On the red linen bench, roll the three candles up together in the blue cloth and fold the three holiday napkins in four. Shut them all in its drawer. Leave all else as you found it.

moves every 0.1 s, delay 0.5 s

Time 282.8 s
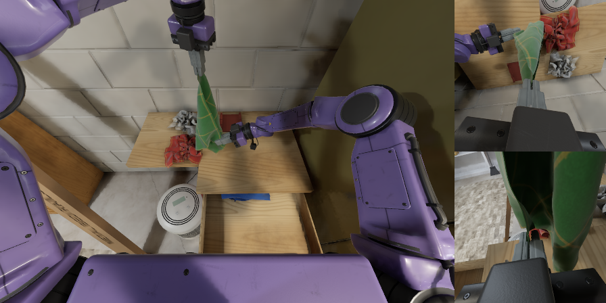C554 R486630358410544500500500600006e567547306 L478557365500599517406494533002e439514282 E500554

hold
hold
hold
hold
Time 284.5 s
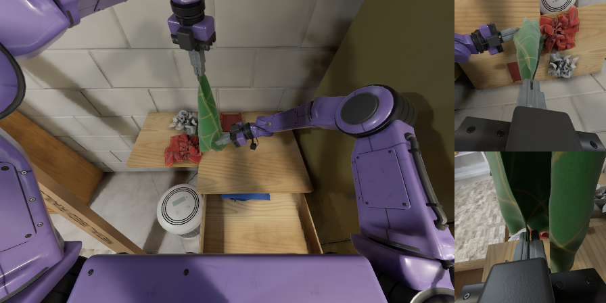C554 R486630358410544500500500600006e567547306 L478557365500599517406494533002e439514282 E500554

hold
hold
hold
hold
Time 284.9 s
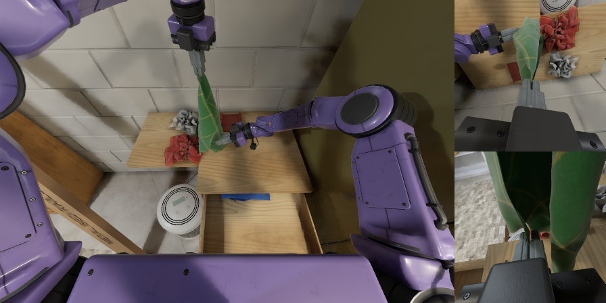C554 R486630358410544500500500600006e567547306 L478557365500599517406494533002e439514282 E500554

hold
hold
hold
hold
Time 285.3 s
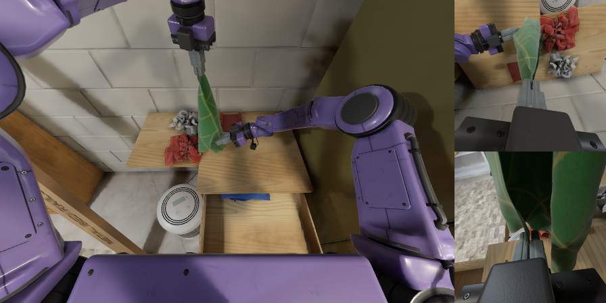C554 R486630358410544500500500600006e567547306 L478557365500599517406494533002e439514282 E500554

hold
hold
hold
hold
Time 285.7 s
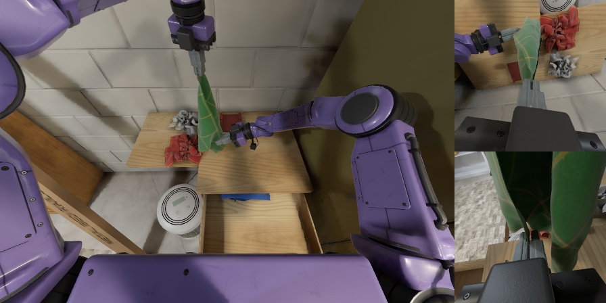C554 R486630358410544500500500600006e567547306 L478557365500599517406494533002e439514282 E500554

hold
hold
hold
hold
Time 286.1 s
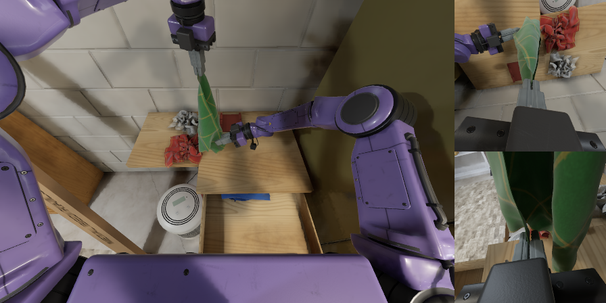C554 R486630358410544500500500600006e567547306 L478557365500599517406494533002e439514282 E500554

hold
hold
hold
hold
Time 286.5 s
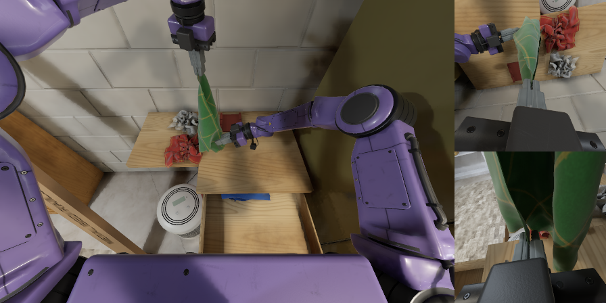C554 R486630358410544500500500600006e567547306 L478557365500599517406494533002e439514282 E500554

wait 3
R504498500500500499500 L500500500500497499500
R508496500501500498500 L500500500500493499500
R512493501501500497500e501489496 L500501500500488498500
R514492501501500497500e501487495 L500501500501485498500
R516490501502500496500 L500501500501482498500
R518490501502500496500 L499501500500480497500
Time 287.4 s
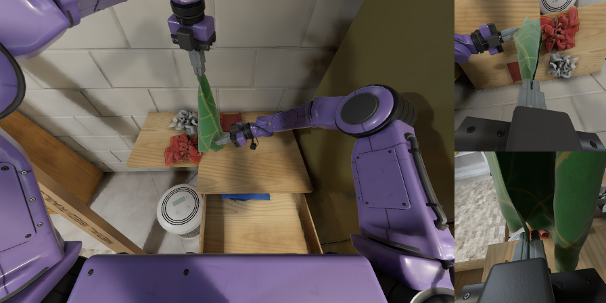C554 R486630358410544500500500600006e567547306 L478557365500599517406494533002e439514282 E500554

R520489501502500495500 L499501500500479496500
R521488502502500495500 L499501500500478496500
R521487502502500495500 L500502500500477496500
R521487502502499495500 L500502500500477496500
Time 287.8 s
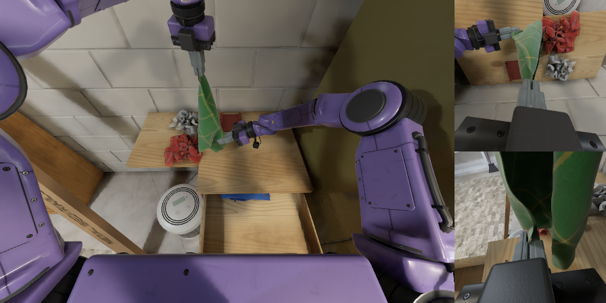C554 R490628359411546501500499600006e567544305 L478557365500599517403496522002e439514282 E500554

R520487502502500495500 L499502500500478496500
R520488502502500494500 L499501500500479496500
R519487502502500494500 L499502500500480496500
R519486502503500494500e498484489 L499502500500481495500
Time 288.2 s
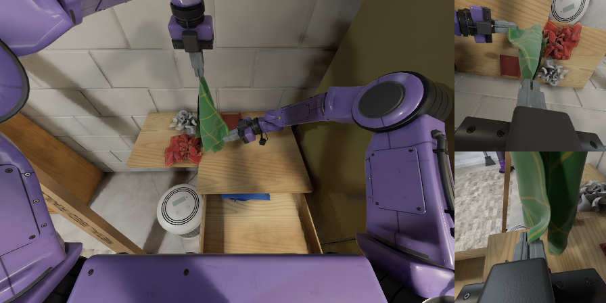C554 R496625359414551502500496600006e569539302 L478558365500598517400500498002e441513281 E500554

R519487502503500494500e497484489 L499502500500481494500
R519487502502500494500 L499502501501481493500
R518486502502500494500 L499502500500481493500
R518485502502501493500 L499502500500482493500
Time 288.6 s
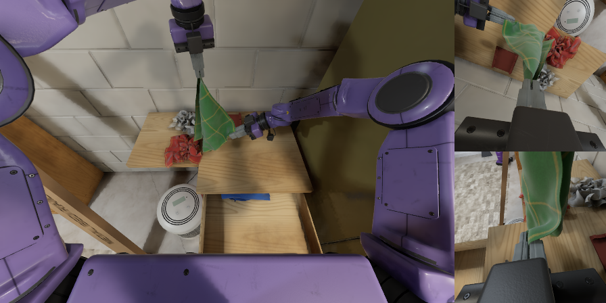C554 R504620360418557504500494600006e570532298 L478559365500598517405505470002e443513280 E500554

R519485502502501493500 L499503500499482492500
R519485502502501492500 L499503501499482491500e500497495
R519485503503501492500 L499503501499482491500
R519485503503501492500 L499503500499482491500
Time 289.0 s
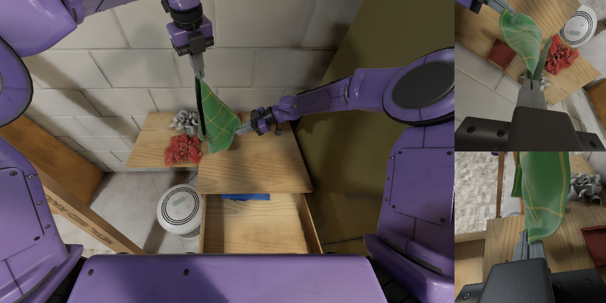C554 R510616360421561505500491600005e570528295 L478559365503598518413511452002e443512279 E500554

R519485503503501492500 L499503500499483491500
R519484503503501492500 L499504500499483490500
R519484503503501492500 L499505501499484489500
R519484503503501492500e491489488 L499506501498484489500
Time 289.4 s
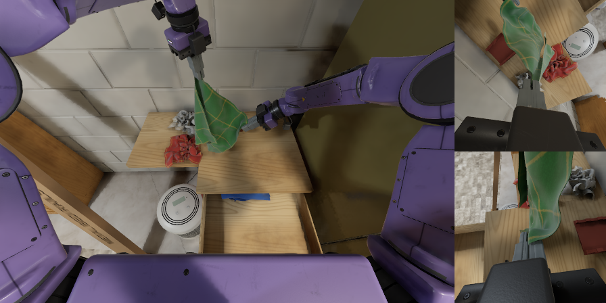C554 R516611361427567508500489599005e569523291 L477560366508598518427518434002e442511278 E500554

R519483504503501492500e490489488 L499507501498484488500
R519482504504501492500e490489487 L499509500497484488500
R520481504504502492500 L499511500496483486500
R520481504504502492500 L499514500495484485500
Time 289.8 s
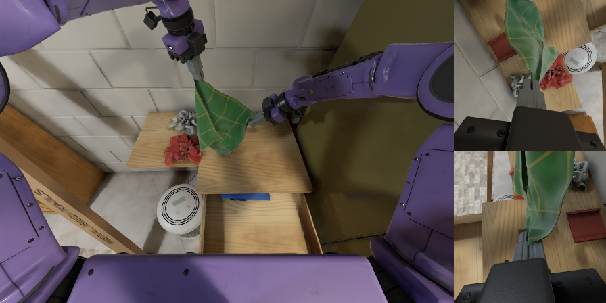C554 R522606362433574511500485599005e568519287 L477562366514597519444524421002e441510276 E500554

R520481505504502491500 L499517501495484484500
R519482505504502491500 L499520501495486484500
R517484505503502491500 L499522501496489484500
R515487504503502491500 L499524501497492485500
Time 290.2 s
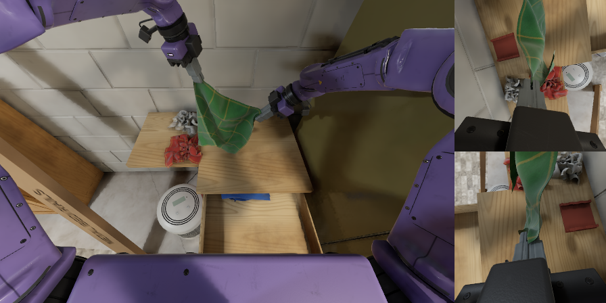C554 R530599364441580515499481598005e564514281 L476564366525595521466529410002e438509274 E500554

R513491504502502490500 L500530501498495486500
R512494505501503490500 L501536502499498487500
R509496504500503491500 L502540502500499488500
R507496504500502492500 L502537502500500490500
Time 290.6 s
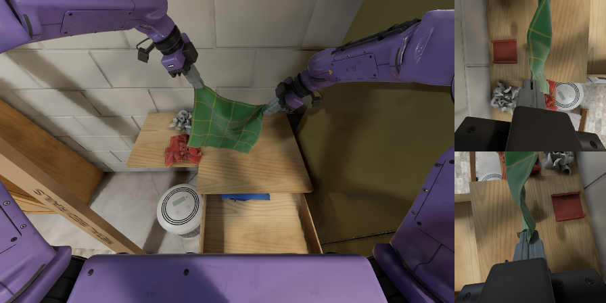C554 R536594365449584520500477597005e562511278 L476569367537591521486528405002e433509275 E500554

L501525501
L501512500500500497500
hold
hold
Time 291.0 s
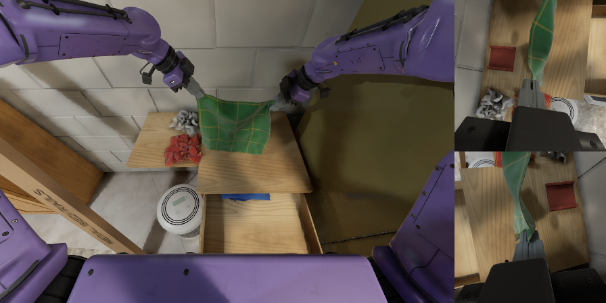C554 R541590367459588523499474597005e558510276 L476579367550584521497526403002e426512277 E500554

L500500499
hold
R500500500
hold
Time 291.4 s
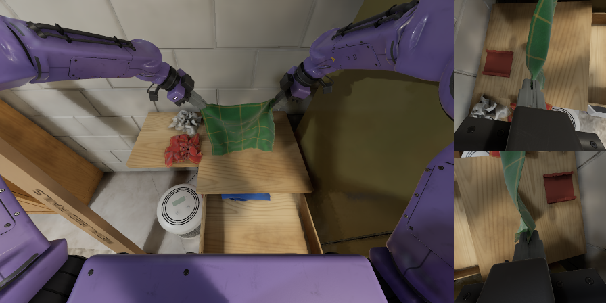C554 R542589367466591524499474597005e555510275 L477589367557579521500526403002e421516281 E500554

hold
hold
hold
hold
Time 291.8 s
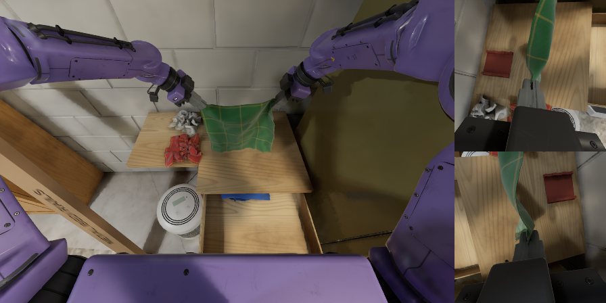C554 R542589368466591524499474597005e555510276 L477589367557579521500526403002e420516281 E500554

hold
hold
R500500500
hold
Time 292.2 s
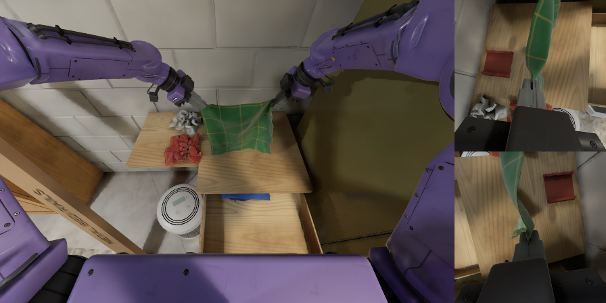C554 R542589367466591524499474597005e555510276 L476589367557579521500526403002e420516281 E500554

hold
hold
hold
hold
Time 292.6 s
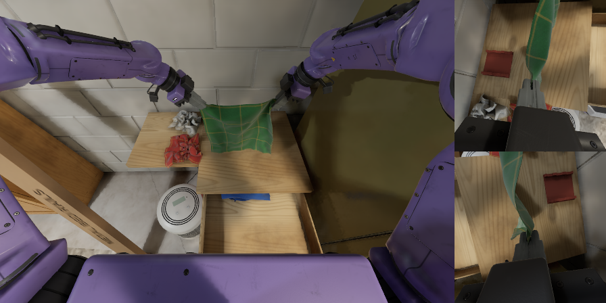C554 R542589367466591524499474597005e555510276 L477589367557579521500526403002e420516281 E500554

hold
hold
hold
hold
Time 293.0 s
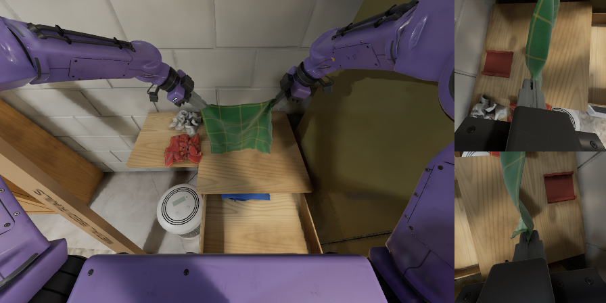C554 R542589368466591524499474597005e555510276 L477589367557579521500526403002e420516281 E500554

hold
hold
hold
hold
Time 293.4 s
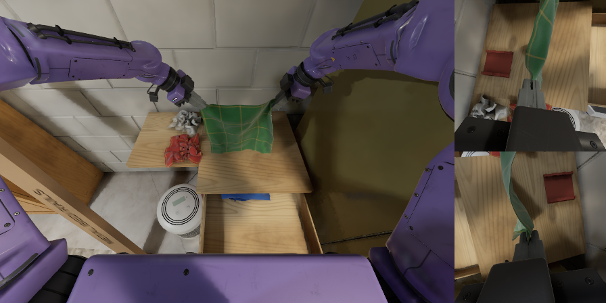C554 R542589368466591524499474597005e555510276 L477589367557579521500526403002e420516281 E500554

hold
hold
hold
hold
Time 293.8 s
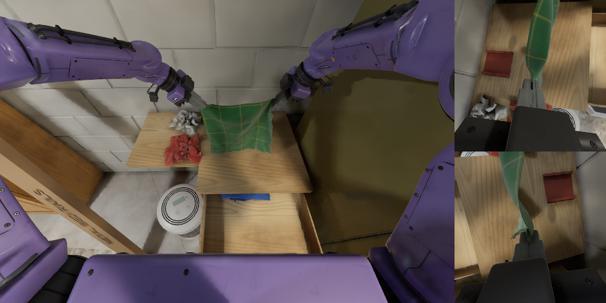C554 R542589368466591524499474597005e555510276 L477589367557579521500526403002e420516281 E500554

hold
hold
hold
hold
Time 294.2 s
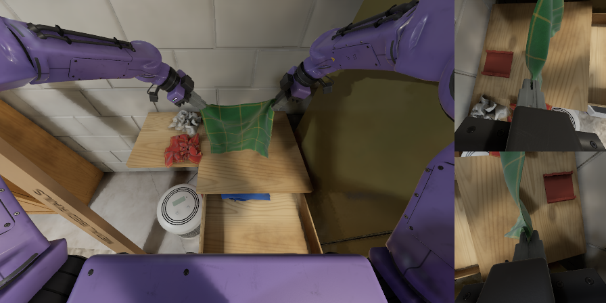C554 R542589368466591524499474597005e555510276 L477589367557579521500526403002e420516281 E500554

hold
hold
hold
hold
